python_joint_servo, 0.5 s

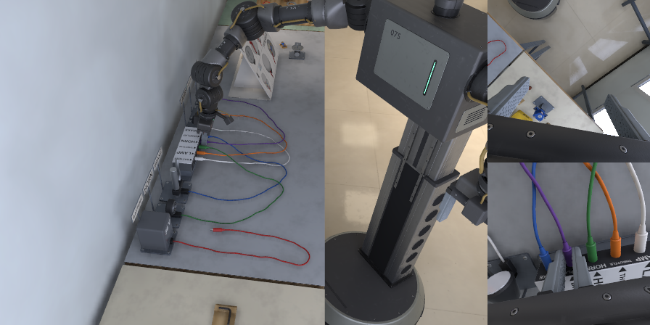R joints 68 52 -98 76 -58 -14 150, 529 -480 910, 11 -9 -99, 60 80 0, 11. L joints -18 134 21 114 -68 36 136, 417 452 1332, 0 0 -100, 0 100 0, 110. Torso joints 919. Camera 993 658 1956, -35 -63 -69, -87 48 0
right.servo_j([1.194, 0.902, -1.717, 1.327, -1.015, -0.245, 2.615])
right.gripper.move(0.011)
left.servo_j([-0.306, 2.337, 0.372, 1.988, -1.194, 0.633, 2.380])
left.gripper.move(0.110)
torso.move(0.919)

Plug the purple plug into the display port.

right.servo_j([1.192, 0.903, -1.716, 1.328, -1.013, -0.247, 2.615])
right.gripper.move(0.026)
left.servo_j([-0.306, 2.336, 0.371, 1.989, -1.194, 0.632, 2.379])
